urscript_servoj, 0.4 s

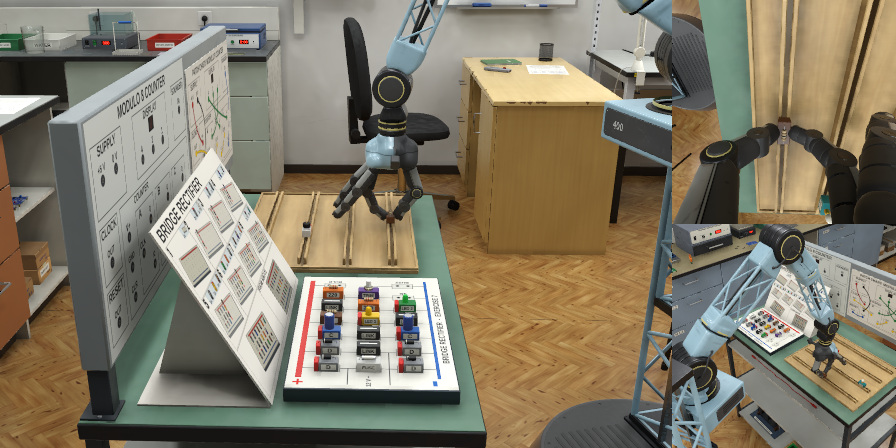R joints 23 43 0 114 0 23 -7, 603 -228 50, 0 0 -100, 96 -28 0, 11, tips 0 -18 175, 30 115 165, 0 16 177, -30 116 163. Torso joints 620. Camera 1096 1321 630, -22 -91 -35, -97 23 -1
servoj([0.3951, 0.7490, -0.0020, 1.9970, -0.0012, 0.3958, -0.1154])
rq_move(237)
set_thumb([0.000, -0.018, 0.175])
set_index([0.030, 0.115, 0.165])
set_middle([0.000, 0.016, 0.177])
set_ring([-0.030, 0.116, 0.163])
set_torso([0.620])

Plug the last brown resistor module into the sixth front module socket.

servoj([0.3738, 0.7047, -0.0095, 2.0055, 0.0099, 0.4320, -0.0882])
rq_move(255)
set_thumb([0.000, 0.015, 0.157])
set_index([0.030, 0.109, 0.170])
set_middle([0.000, -0.035, 0.142])
set_ring([-0.030, 0.105, 0.171])
